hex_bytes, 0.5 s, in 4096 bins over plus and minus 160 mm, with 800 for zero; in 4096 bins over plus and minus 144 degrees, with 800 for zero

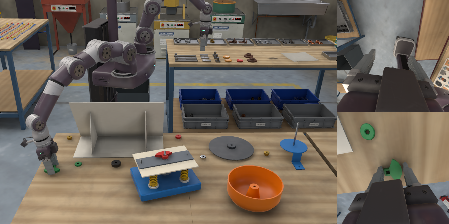R -487 897 1237, 17 98 1, 5 0 -100, 55. L 225 581 2052, 0 100 0, -22 0 -98, 94. Base. Camera 914, 1 45 89, 100 -2 0

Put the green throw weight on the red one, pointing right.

87C8187338037FF80F9287FD8047FE800800800000800800800
